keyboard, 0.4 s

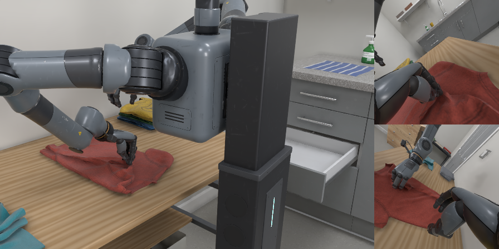R -220 439 1430, -2 100 0, -78 -1 -62, 40, tips 17 18 124, 26 75 124, 6 75 124, -15 75 121. L -179 577 1219, 14 98 11, -62 17 -77, 0, tips 13 -45 122, 23 -41 121, 6 -56 126, -13 -48 121. Base. Camera 1394, 1 34 94, 100 -2 0

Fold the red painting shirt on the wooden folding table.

R> x1 L> d4 f3 w3 k1 j1 z39 thumb -4 56 17 index 3 -38 10 middle 0 -32 5 ring -2 -23 0
